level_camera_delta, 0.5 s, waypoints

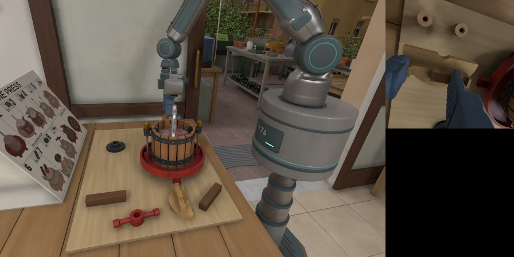R -72 346 837, 4 99 -14, 25 -15 -96, 55. Base. Camera 466, 3 44 90, 100 -7 0

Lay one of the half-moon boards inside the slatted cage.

R505403427504572500493 B500500500
